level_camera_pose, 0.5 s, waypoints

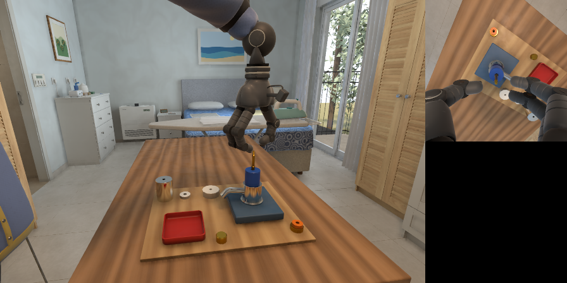R 109 184 563, 0 100 1, -80 0 -60, 49, tips 0 -36 159, 15 35 160, -15 35 160. Base. Camera 1197, 0 28 96, 100 1 0
R527546391500600501420500440049t500500500i500500500m500500500 B500500500

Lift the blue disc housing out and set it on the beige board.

R527567391499600500420500440049t500499500
